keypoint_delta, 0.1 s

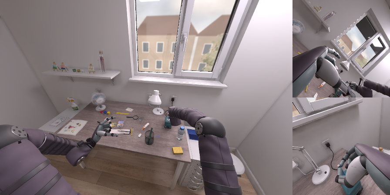R 230 639 753, -36 57 73, 90 0 44, 0, tips 17 31 121, 17 49 124, 7 35 73, -9 33 65, -22 33 58. L -206 497 454, 95 -9 29, 31 23 -92, 82, tips 15 25 137, 15 -109 141, 7 -35 80, -9 -32 70, -22 -32 63. Camera 813, 0 52 85, 100 0 0

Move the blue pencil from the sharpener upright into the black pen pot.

R500494499496500499505500503t500503499i501498499m500500499r500500499l500500500 L500500500500500500500500500t500500500i501500500m500500500r500500500l499500500
